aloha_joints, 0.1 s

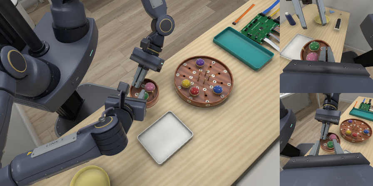R joints 62 74 83 100 140 -65 -68, 450 -131 201, -7 83 -56, 100 8 0, 42. L joints -7 54 4 96 42 49 51, 429 -64 144, -25 -77 -59, -95 31 0, 4. Torso joints 529. Camera 611 -417 760, -22 45 -87, 95 29 -10
[-0.121, 0.947, 0.069, 1.678, 0.736, 0.858, 0.883, 0.04, 1.076, 1.283, 1.452, 1.745, 2.437, -1.139, -1.190, 0.39, 0.529]

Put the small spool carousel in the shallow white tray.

[-0.167, 1.008, 0.068, 1.569, 0.747, 0.858, 0.945, 0.00, 1.234, 1.236, 1.494, 1.842, 2.439, -1.065, -1.137, 0.39, 0.529]
